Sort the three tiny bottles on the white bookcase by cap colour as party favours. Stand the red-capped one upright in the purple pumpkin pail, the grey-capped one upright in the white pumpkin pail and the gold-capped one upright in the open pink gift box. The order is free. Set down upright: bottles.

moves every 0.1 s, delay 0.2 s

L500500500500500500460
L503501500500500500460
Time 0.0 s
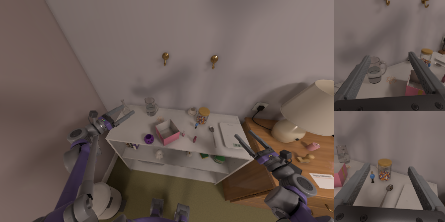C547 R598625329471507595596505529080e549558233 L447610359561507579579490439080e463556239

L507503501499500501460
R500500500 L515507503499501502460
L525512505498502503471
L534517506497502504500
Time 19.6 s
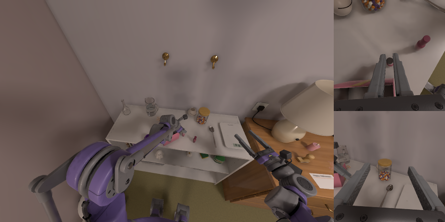C547 R598625329471507595596505529080e549558233 L533671362550582528549500413014e467564267

L502471505500499500500
L506466515500497500500
L511467526500496500500
L516478536500495500500
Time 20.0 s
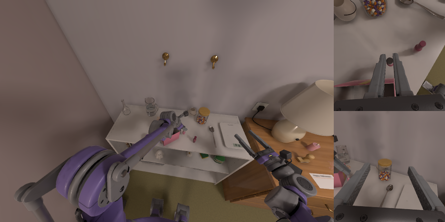C547 R598625329471507595596505529080e550558233 L533663363550582528549500413014e466562264

L519489543500493499500
L521496546500493499500
L521499546501493500500
L521500546501493500500
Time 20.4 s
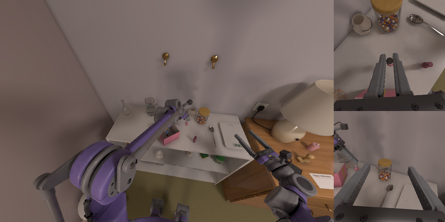C547 R598625329471507595596505529080e549558233 L539653378547582532556499417014e469565270

L520500546501493500500
L519500546501493500500
L519500544501493500500
L517500538500494500500
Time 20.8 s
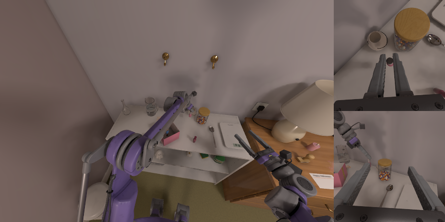C547 R598625329471507595596505529080e549557233 L550653400543582537565500424014e479580288

L514500531500495499500
L510500521501496499500
L506500513
L503499506
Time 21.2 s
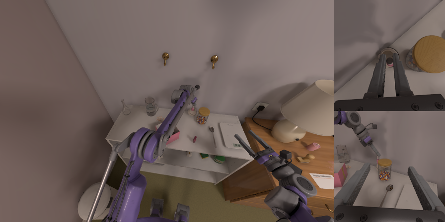C547 R598625329471507595596505529080e549557233 L556653414540582540571499429014e484592296

hold
hold
hold
L500504500
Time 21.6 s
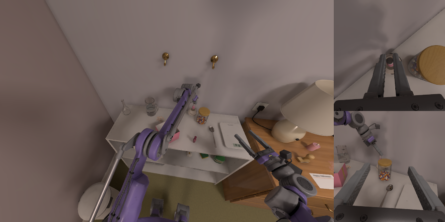C547 R598625329471507595596505529080e549558233 L558653418540582541572500431014e486596299

L500510500
L500518500
L499524500
L500526500
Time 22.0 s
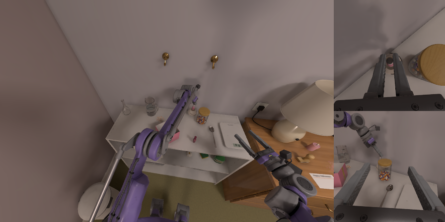C547 R598625329471507595596505529080e549558233 L558655418540582541572500430014e486596299

L500524500
L500517499
L500511499
L500507500
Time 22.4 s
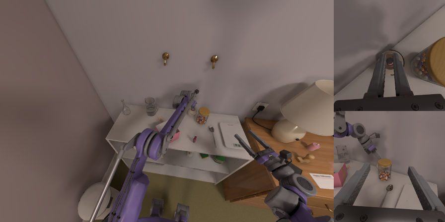C547 R598625329471507595596505529080e549558233 L557667418540582541572500430014e486598300

L500506500
L500504500
hold
hold
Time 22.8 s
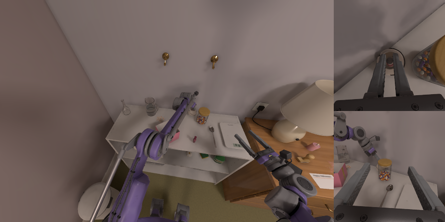C547 R598625329471507595596505529080e549558233 L557669418540582541572500430014e486598300

hold
L500500500500500500516
hold
hold
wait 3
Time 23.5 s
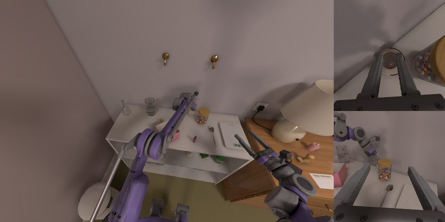C547 R598625329471507595596505529080e549558233 L557669418540582541572500430029e487599300

hold
hold
L500495500
L500489499500500500505
L499483492
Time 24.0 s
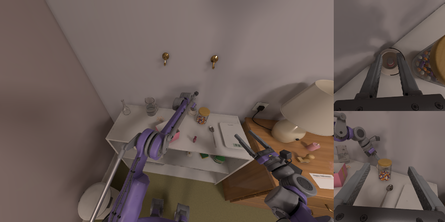C547 R598625329471507595596505529080e549558233 L557669418540582541572500430030e487599300

L497479484501501499500
L495483470503502497500
L492491458504503496500
L491494451504503496500
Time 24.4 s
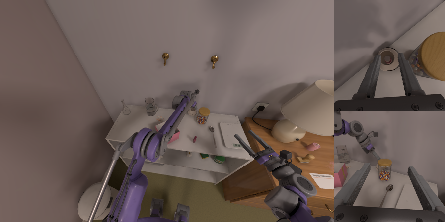C547 R598625329471507595596505529080e549558233 L557662413541581542571500430035e485593297

L491495450503504496500
L491495451503504496500
L491495452503504495500
L492495451503504495500
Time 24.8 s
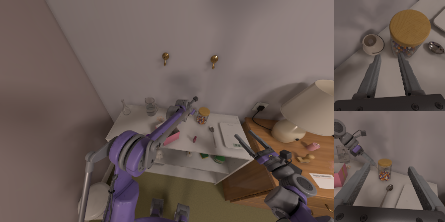C547 R598625329471507595596505529080e550558233 L553659392549575544568500426035e478575282

L492495451503503496500
L492495451504503496500
L491495451504504496500
L492498451503504496500
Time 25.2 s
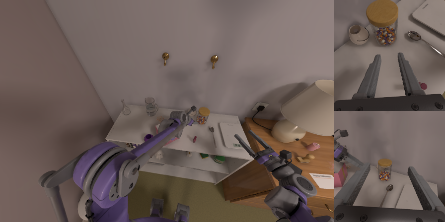C547 R598625329471507595596505529080e549558233 L549656368557568546564500423035e468562264

L494502454503504496500
L499512465503503497500
L503520479502502498500
L505519492
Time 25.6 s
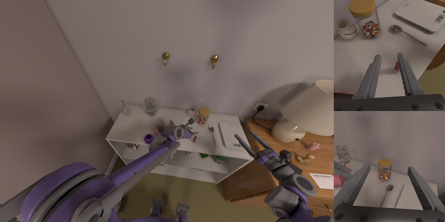C547 R598625329471507595596505529080e550558233 L546657351562563546560500420035e463559254

L504514499
L502507501
hold
hold
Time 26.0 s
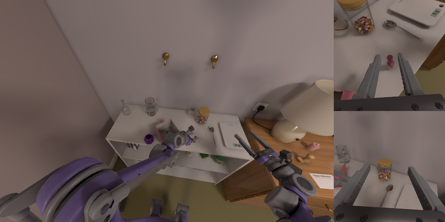C547 R598625329471507595596505529080e549557233 L548664347564562546559500419035e465560257

hold
L501503502
L503506503500500499500
L505508504
L506508504
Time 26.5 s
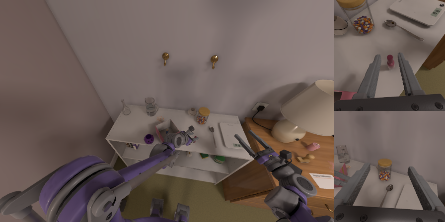C547 R598625329471507595596505529080e550558233 L548664348564562546559500419035e466560258

L506508503
L504507503
hold
hold
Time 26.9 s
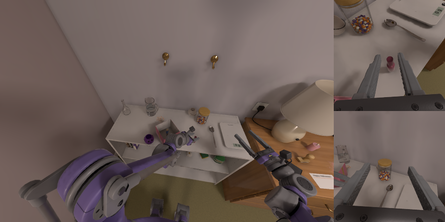C547 R598625329471507595596505529080e549558233 L550668349564561546559500419035e468562262

L500500500500500500476
hold
hold
hold
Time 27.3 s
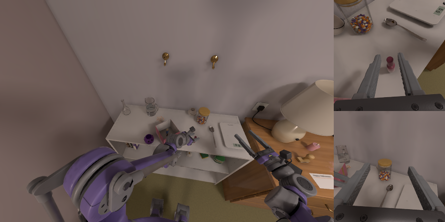C547 R598625329471507595596505529080e549558233 L551669350564561546559500419034e469562263

hold
L500500500500500500495
L500500500500500500495
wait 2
L500494500
L500486500
L499474499
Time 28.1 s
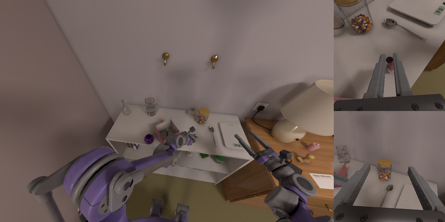C547 R598625329471507595596505529080e549558233 L551668350564561546559500419014e469562262

L497464500500499500500
L489456500500498500500
L481453501500496500500
L469458501501494500500
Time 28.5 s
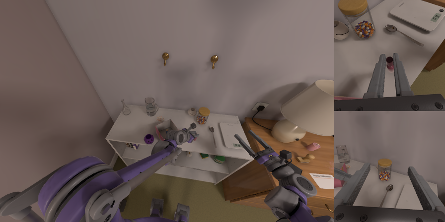C547 R598625329471507595596505529080e549558233 L550658350564562546559500419014e464559255

L458466501501491499500
L450478502501489499500
L445489502500489500500
L444496502500489500500
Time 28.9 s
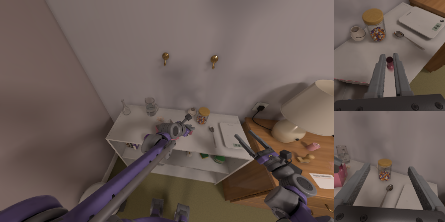C547 R598625329471507595596505529080e550558233 L537641350559562552566500425014e454556238

L443499502500488500500
L443500502500488500500
L443501502500488501500
L443501502500488501500
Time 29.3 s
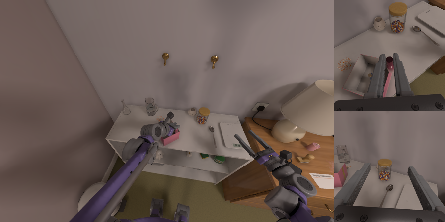C547 R598625329471507595596505529080e550558233 L513637351550561561577499437014e450556224

L443501502500488501500
L443505502500488500500
L447512502500489500500
L458521501500491501500
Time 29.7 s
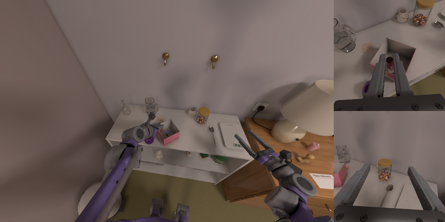C547 R598625329471507595596505529080e550558233 L489638351539562569587500451014e454558215

L472527501500494501500
L486524500
L495516500
L500508500
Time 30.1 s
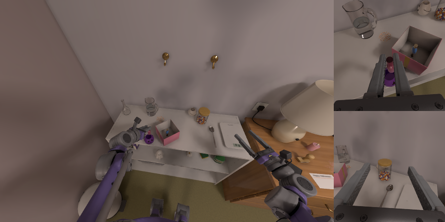C547 R598625329471507595596505529080e549558233 L471646352530561573593500462014e460557218

hold
hold
L500500500
L500501500
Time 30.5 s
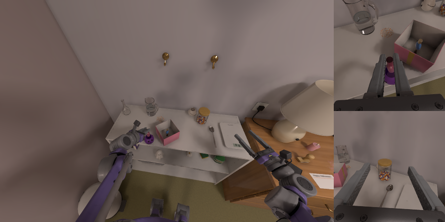C547 R598625329471507595596505529080e549558233 L469650352529562573593500463014e460557222

L500504500
L500510500
L500519500
L500526500
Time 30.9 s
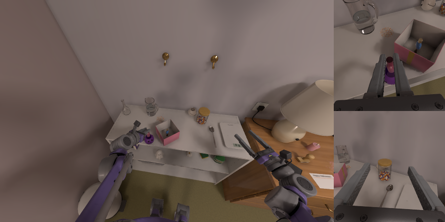C547 R598625329471507595596505529080e549558233 L469652352529561573593500463014e460556224

L500528500
L500526500
L500519500
L500512500
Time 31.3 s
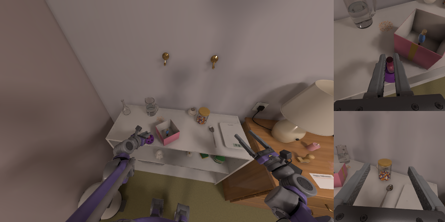C547 R598625329471507595596505529080e549558233 L469663352529561574593500463014e458556237

L500508499
L500507499
hold
hold
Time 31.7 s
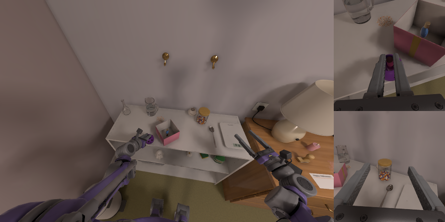C547 R598625329471507595596505529080e549558233 L469667352529561573593500463014e458556242

hold
L500500500500499500516
hold
hold
hold
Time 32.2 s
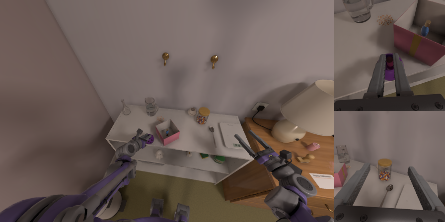C547 R598625329471507595596505529080e549558233 L469668352529562573593500463017e458556244

hold
hold
hold
hold
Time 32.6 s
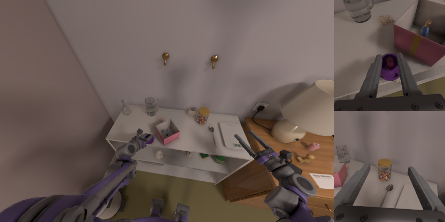C547 R598625329471507595596505529080e549558233 L469668352529562573593500464030e458556244

L500495500
L499488499500500500540
L498478496500500500540
L497470491500500500540
L492467479500500500540
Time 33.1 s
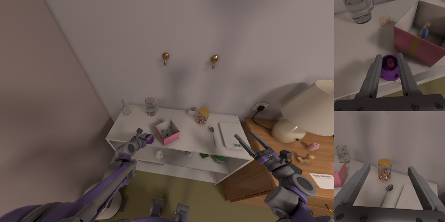C547 R598625329471507595596505529080e550558233 L469666352529562573593500464030e458556240

L488469468
L487474465
L489479470
L492486479
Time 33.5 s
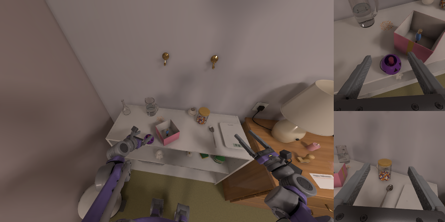C547 R598625329471507595596505529080e550558233 L466652344528562573593500464080e462558215

L495492488
L498497495
L499499499
hold
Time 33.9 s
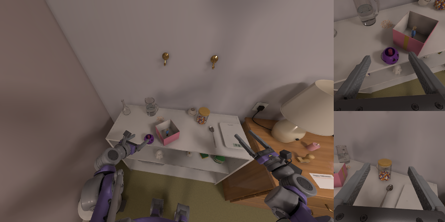C547 R598625329471507595596505529080e549558233 L462646334528562573593500464080e469565197

hold
hold
hold
hold
